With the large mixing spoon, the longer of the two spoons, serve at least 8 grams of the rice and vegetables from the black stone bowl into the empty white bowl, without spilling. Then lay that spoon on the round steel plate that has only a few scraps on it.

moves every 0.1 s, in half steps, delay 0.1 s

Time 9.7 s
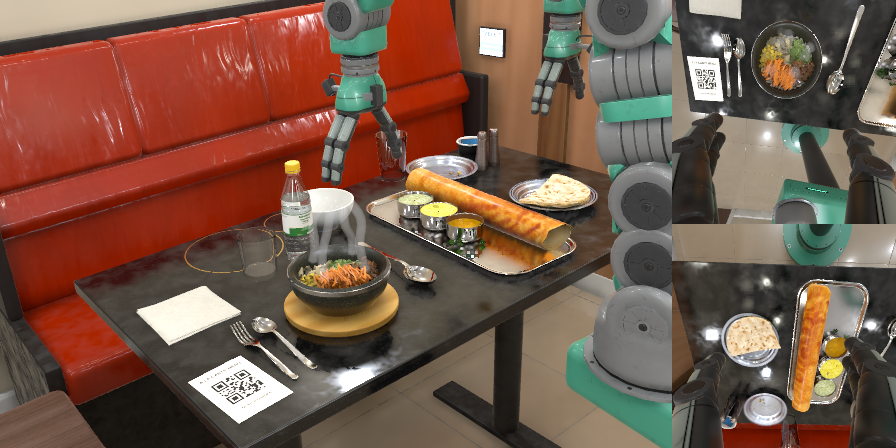C524 R611603627500600500426500433126t500425646i512574647m488574647e647511580 L506598534500600500574500567126t500575645i512426647m488426647e551503498

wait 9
L500500503t500499500i500501500m500501500
Rt500506500i500494500m500494500 L501502514t500494500i500506500m500506500
Rt500512500i500489500m500489500 L501506530500502500500t500488500i500512500m500512500
Rt500511500i500489500m500489500 L501510551498504499500t500488500i500512500m500512500
Rt500509499i500490499m500490499 L501512569497506500500t500490500i500511500m500511500
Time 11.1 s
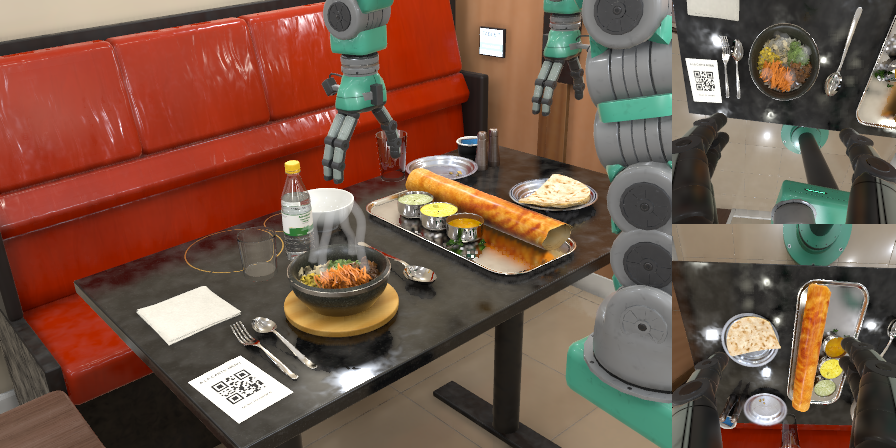C524 R611603627500600500426500433115t500434646i512565647m488565647e647511580 L506599539500600499574500567114t500566646i512435647m488435647e550505504

Rt500507500i500489500m500489500 L500514585499506502500t500493500i500511500m500511500
Rt500506500i500489500m500489500 L504516590499506502500t500495500i500511500m500511500
Rt500506500i500488500m500488500 L502518592500506500500t500495500i500511500m500511500
Rt500506500i500489500m500489500 L501516594500506500500t500494500i500511498m500511498
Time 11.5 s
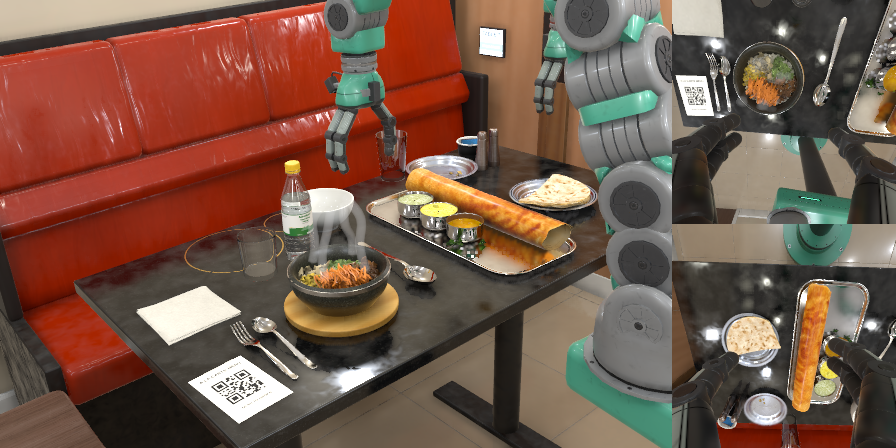C524 R611603627500600500426500433093t500442646i512553647m488553647e647511580 L506602557500600497578502563092t500557646i512448647m488448647e548511520

Rt500507500i500489500m500489500 L501518594500506500500t500493499i500511493m500511493
Rt500508500i500488500m500488500 L502516592500508500500t500492499i500512488m500512488
Rt500509500i500488500m500488500 L501518594500508500500t500491498i500512486m500512486
Rt500509500i500488500m500488500 L501518594499506502500t500491495i500511490m500511490
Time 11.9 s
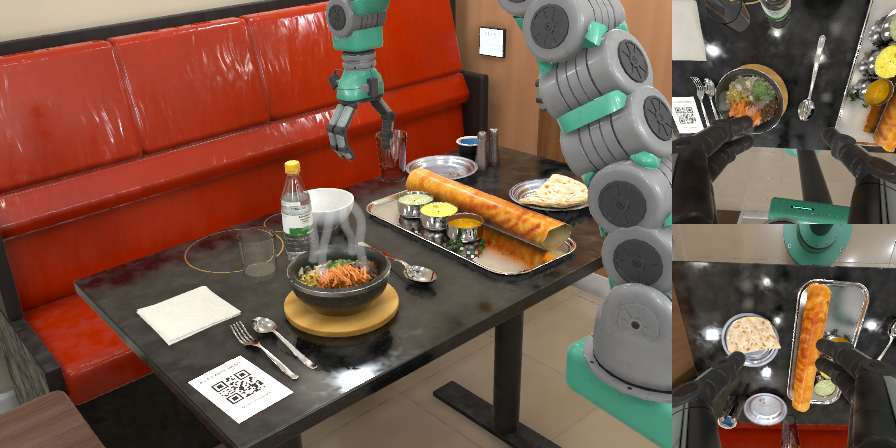C524 R611603627500600500426500433075t500449646i512541647m488541647e647511580 L506605575501600496580502560071t500550645i512461641m488461641e545517532

Rt500509500i500488500m500488500 L501518594499506502500t500491492i500511495m500511495
Rt500509500i500489500m500489500 L500518595502506501500t500490488i500508498m500508498
Rt500511500i500494500m500494500 L498528588500506500500t500488488i500504499m500504499
Rt500512500i500496500m500496500 L497540582500506500500t500490492i500503500m500503500
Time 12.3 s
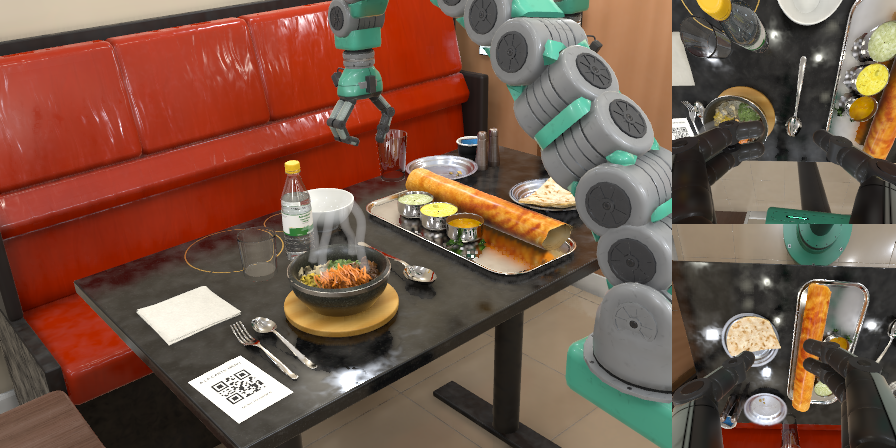C524 R611603627500600500426500433047t500462646i512526647m488526647e647511580 L507610598500600494583503555044t500536635i512475631m488475631e539533552

Rt500512500 L496560563t500493496
Rt500503499i500496499m500496499 L495578543t500495499i500501500m500501500
Rt500510496i500491497m500491497 L493590526t500505504
Rt500502500i500499500m500499500 L491592516t500497501
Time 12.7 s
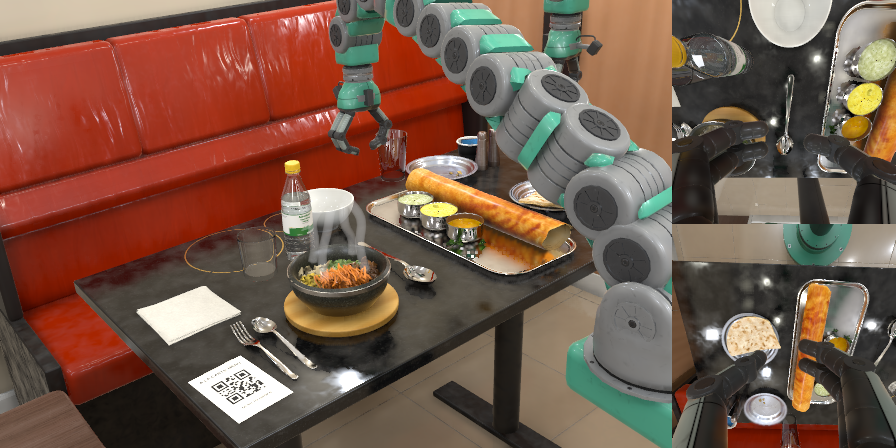C524 R611603627500600500426500433033t500473646i512523647m488523647e647511580 L506621610501600493585503553033t500527629i512477631m488477631e536545560

Rt500508498i500496499m500496499 L491588511502502501500
Rt500499501i500505501m500505501 L492582509
Rt500499501 L495576503
Ri500504501m500504501 L497570500t500499499
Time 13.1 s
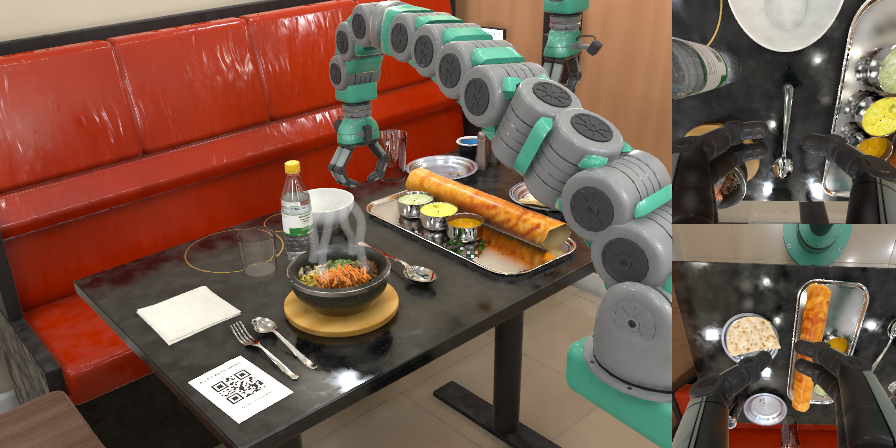C524 R611603627500600500426500433025t500478644i512520646m488520646e647511580 L504643613500600493585503552031t500525630i512477630m488477630e533558565

L497564500
L499562502
L499560502
L501560498
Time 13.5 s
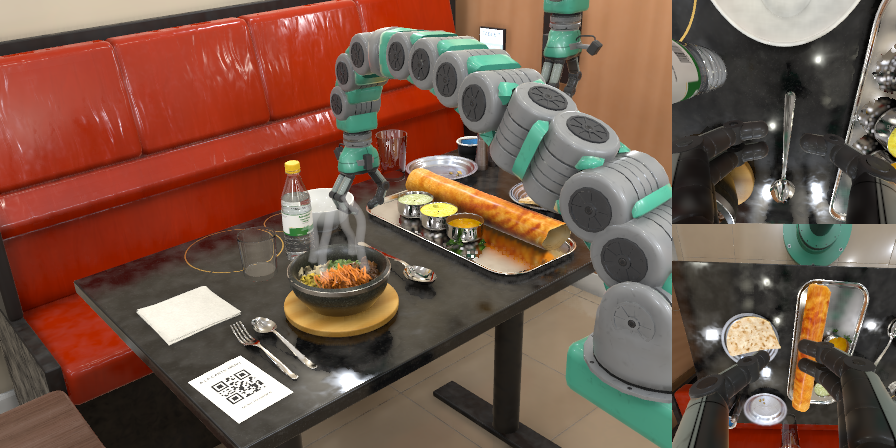C524 R611603627500600500426500433030t500476645i512523646m488523646e647511580 L504655613500600493585504552030t500524629i512477630m488477630e532563567

L501552498
L500538500
L500520500
hold
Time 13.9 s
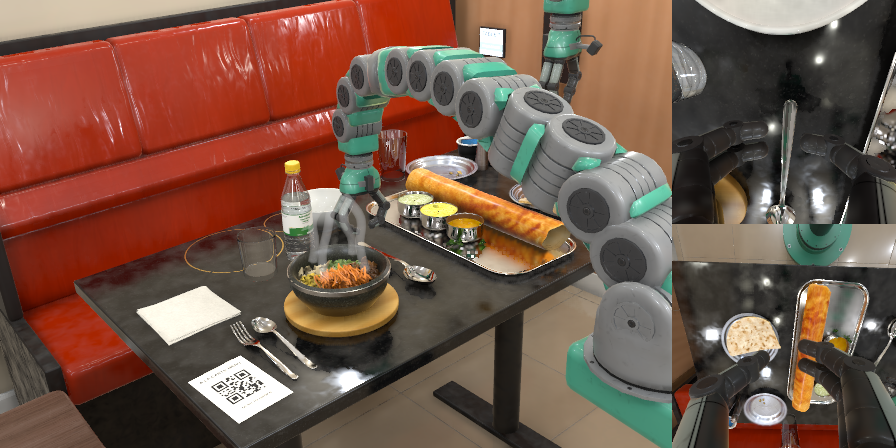C524 R611603627500600500426500433030t500476645i512523647m488523647e647511580 L504666613500600493585504552030t500524629i512477630m488477630e532570568

hold
hold
hold
R503502503503500497500
R506504505507502495500
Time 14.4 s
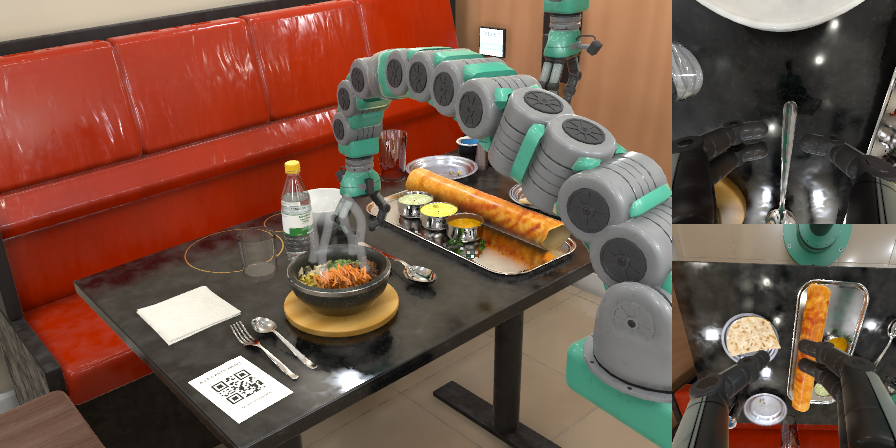C524 R611603627500600500426500433030t500476645i512523647m488523647e647511580 L504667613500600493585504552030t500524629i512477630m488477630e532570568

R509504508510502495500
R513504509512502495500e501498487
R514502512515502492500e500498484
R512500516519500490500e496498478
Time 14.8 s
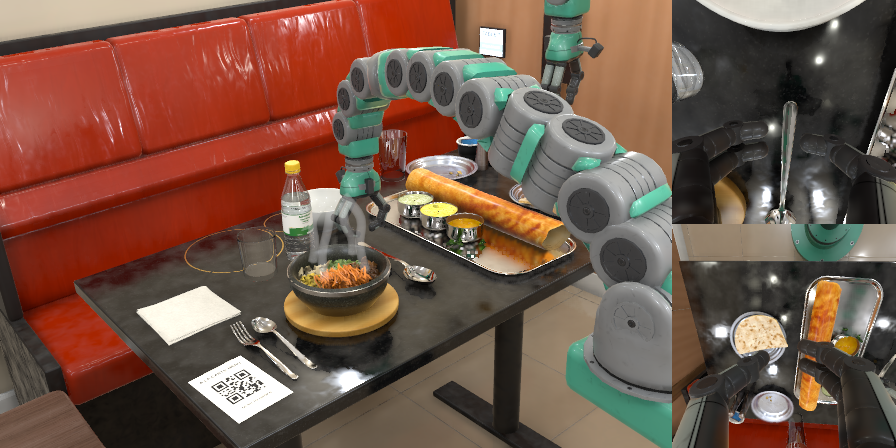C524 R614604629504600508425509434030t500476645i512523647m488523647e646510577 L504667613500600493585504552030t500524629i512477630m488477630e532570568

R513498519523500491500e494496471
R514498517526500491500e495496466
R510494519529496491500e495496464
R503488521532494491500e493496459
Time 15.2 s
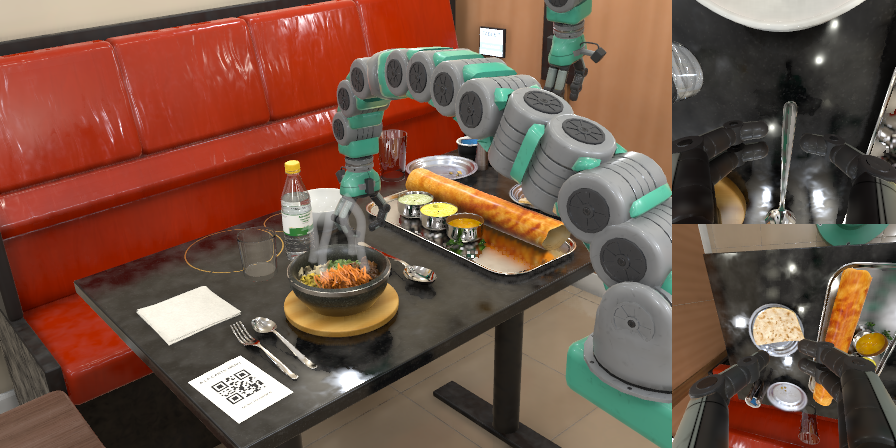C524 R617604633510597523426523437030t500476645i512523647m488523647e645510572 L504667613500600493585504552030t500524629i512477630m488477630e532570568

R499486520534490495500e494498458
R490484515535486496500e497498455
R477480514535484499500e498500456
R462482510533482505500e497502461
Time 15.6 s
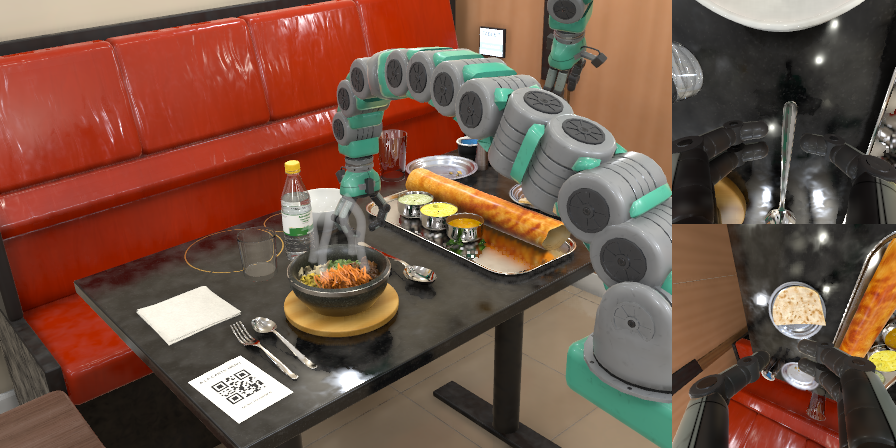C524 R615601638511586550433544440030t500476645i512523647m488523647e644510561 L504667613500600493585504552030t500524629i512477630m488477630e532570568

R445484508531482513500e498504469
R429492499525482519500e498508477
R414498489519482524500e497510485
R406504474513480530500e498512487
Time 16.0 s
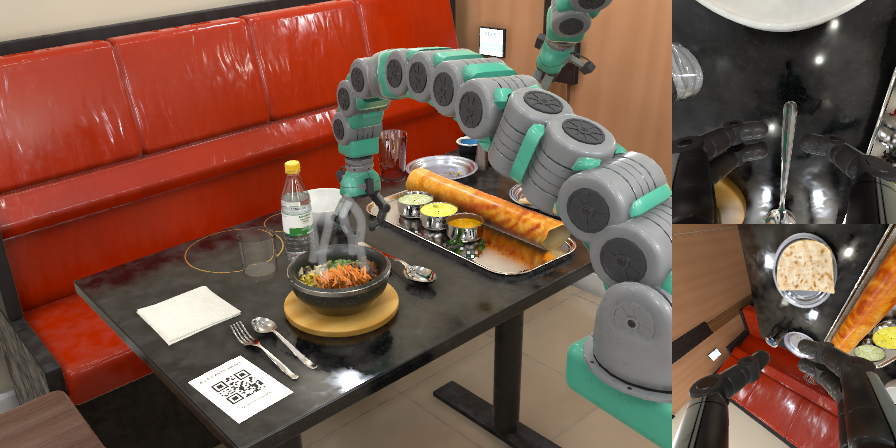C524 R604598640498574567436550442030t500476645i512523647m488523647e643511556 L504667613500600493585504552030t500524629i512477630m488477630e532570568

R398514456505476534500e499512489
R392520441497472534500e500514494
R395526438488470535500e503516508
R411534450479472537500e511518530
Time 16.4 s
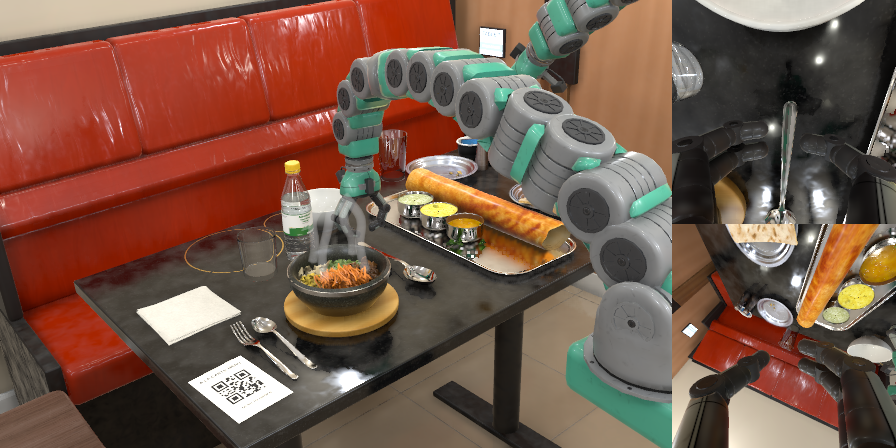C524 R581600631470567568436539434030t500476645i512523647m488523647e641514553 L504667613500600493585504552030t500524629i512477630m488477630e532570568

R434534475471476536500e517520554
R459532496467480532500e525522569
R476534503464484530500e528524575
R489534501459486528500e531526577
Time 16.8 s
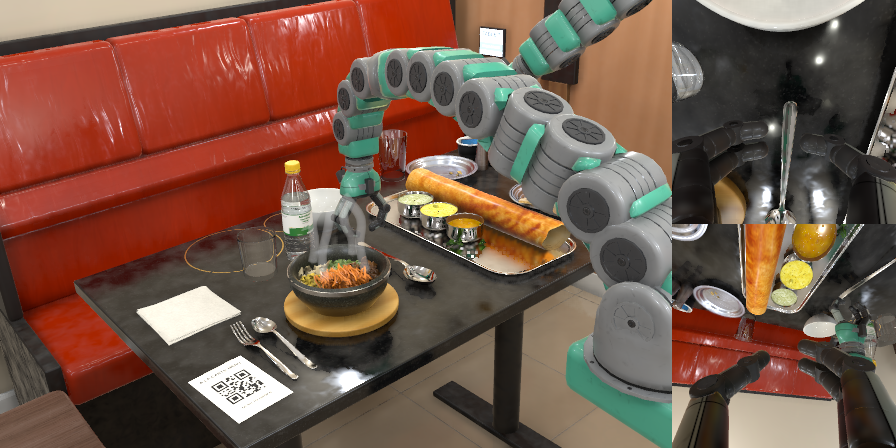C524 R565608623442567545443506418030t500476645i512523647m488523647e644519566 L504667613500600493585504552030t500524629i512477630m488477630e532570568

R498534493455486524500e533528579
R507536485449490522500e535530578
R513536482446492519500e535534578
R521534479446494517500e535536575
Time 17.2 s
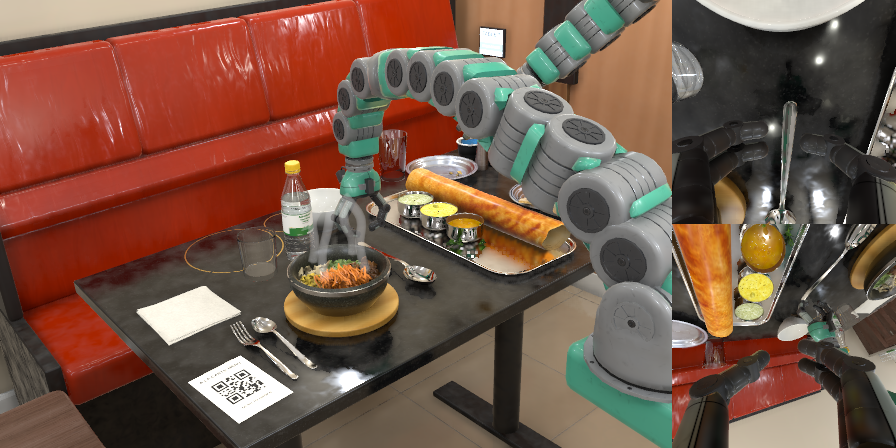C524 R564616619428567517451468419030t500476645i512523647m488523647e650525581 L504667613500600493585504552030t500524629i512477630m488477630e532570568

R530528478444494512500e539536571
R537526476444494510500e539536568
R545524476445496505500e540536564
R552520474448496502500e541536559
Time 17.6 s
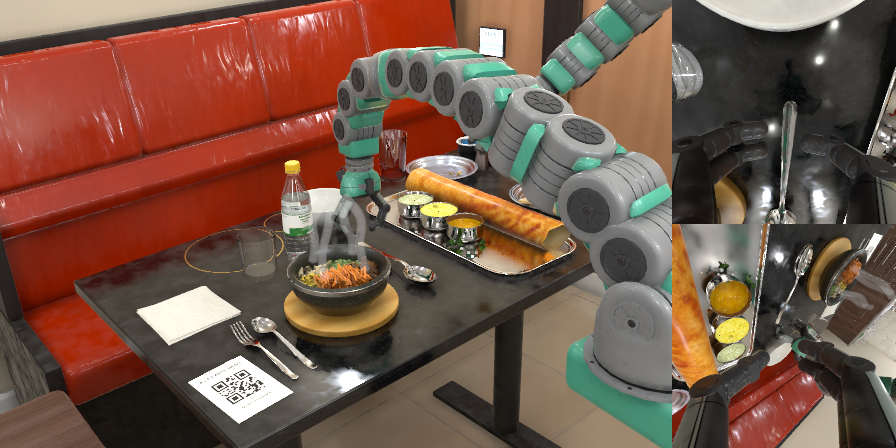C524 R569621612423563491457438434030t500476645i512523647m488523647e655531591 L504667613500600493585504552030t500524629i512477630m488477630e532570568

R556516475449494501500e541534554
R561514476452496498500e540536551
R561512476453496496500e542534547
R561508476454496495500e537532543
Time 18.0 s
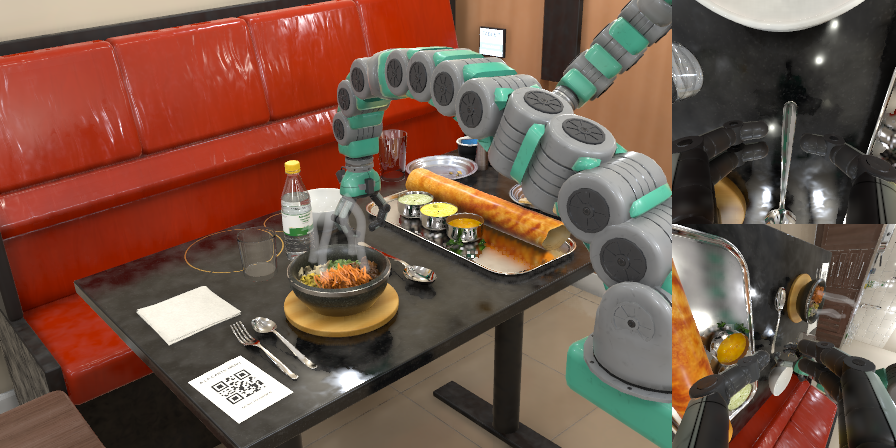C524 R581625605424556466458419460030t500476645i512523647m488523647e664537601 L504667613500600493585504552030t500524629i512477630m488477630e532570568

R560506480458496493500e534530537
R557504483464494493500e534528534
R553502485468494494500e530526529
R549502487471496494500e527524526
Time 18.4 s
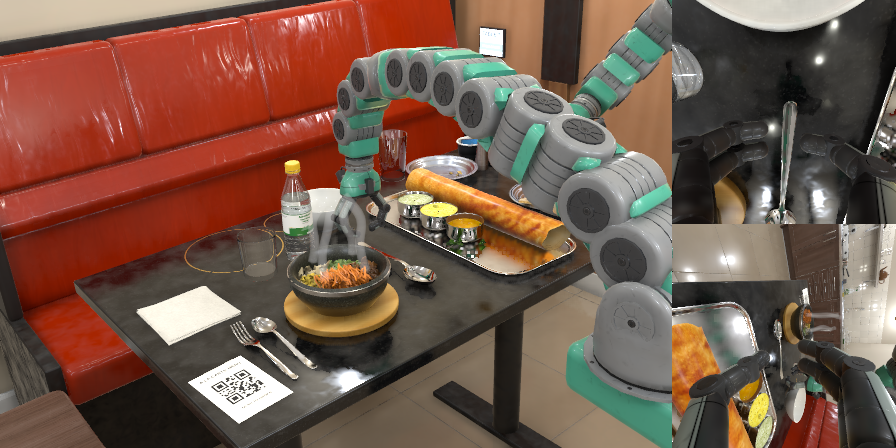C524 R596626598429546446453413487030t500476645i512523647m488523647e674544610 L504667613500600493585504552030t500524629i512477630m488477630e532570568

R543500490474498493500e524520521
R536498492478498494500e520516517
R528498492483498496500e515514513
R521500494487498497500
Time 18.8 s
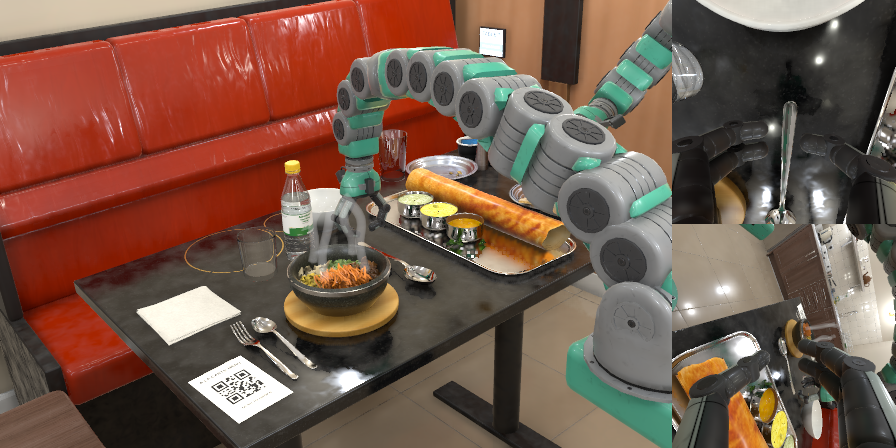C524 R604626595432539438450414501030t500476645i512523647m488523647e678547613 L504667613500600493585504552030t500524629i512477630m488477630e532570568

R514500496493498499500
R507500498496498499500
hold
hold
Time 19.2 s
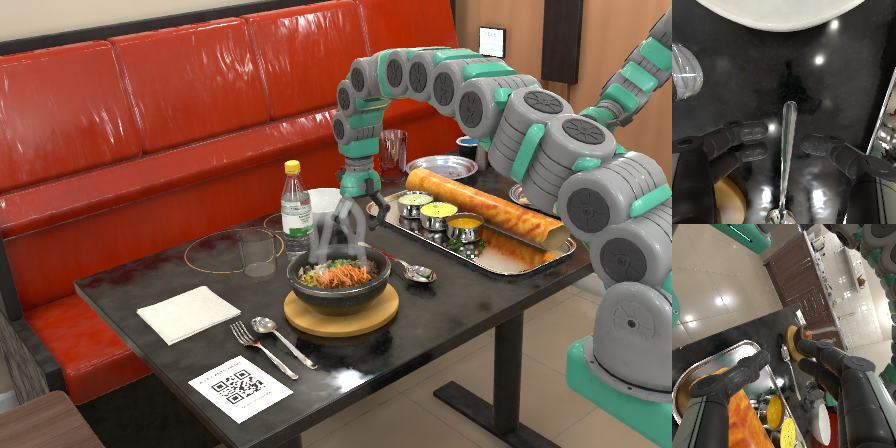C524 R607625594434536435448415506030t500476645i512523647m488523647e680548614 L504667613500600493585504552030t500524629i512477630m488477630e532570568

hold
L500504500
L502508501
L503510503
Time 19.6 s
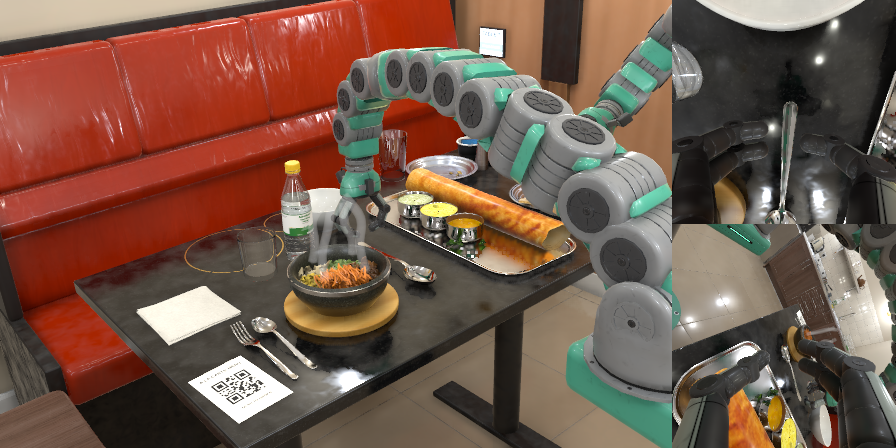C524 R607625594434536434448415506030t500476645i512523647m488523647e679548614 L504668613500600493585504552030t500524629i512477630m488477630e532571568

L504510501
L504510501
L503510503500502500500
L503512503
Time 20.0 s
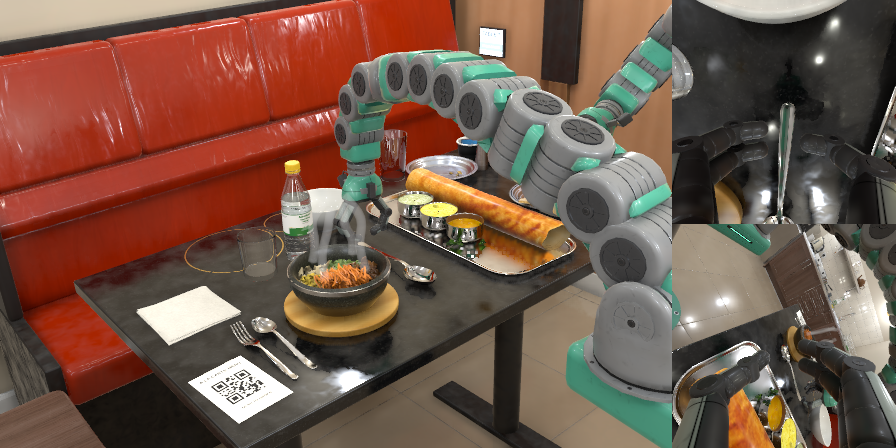C524 R607625594434536434448415506030t500476645i512523647m488523647e679548614 L505670614500600493585504552030t500524629i512477630m488477630e532571569

L502512501
L500510500
L499510502
L499510502
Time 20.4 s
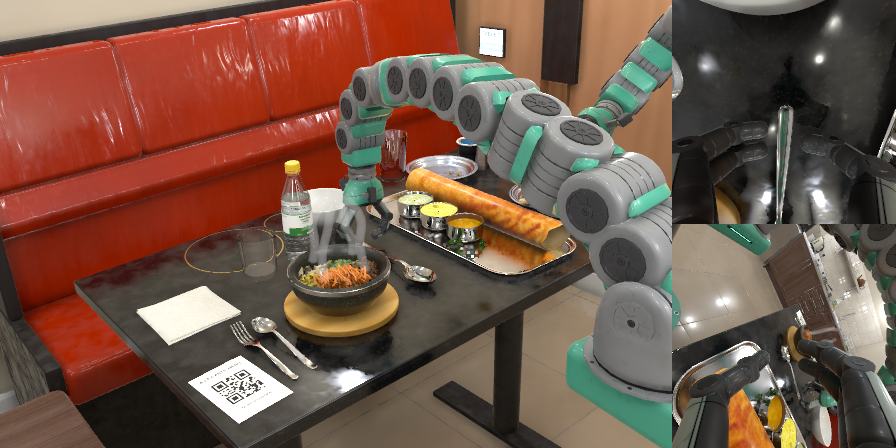C524 R607625594434536434448415506030t500476645i512523647m488523647e679548614 L505673614500600493586504552030t500524629i512477630m488477630e532573569

L500510500
L500510500
L500510500
L500510500
